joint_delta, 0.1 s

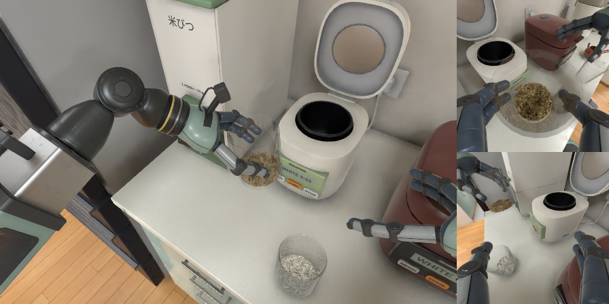R joints 22 98 180 59 -96 7, 671 -202 236, 29 80 -52, 93 -36 -3, 126, tips 0 -75 146, 12 74 147, -12 74 147. L joints 0 105 51 40 -69 42, 634 25 251, 52 -60 -61, -73 -69 5, 77, tips 0 50 145, 12 -45 147, -12 -43 147. Torso joints 621. Camera 338 -159 637, 51 43 -74, 59 -80 -6

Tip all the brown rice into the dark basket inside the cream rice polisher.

L460493521498599630485t500483499i500515499m500514499
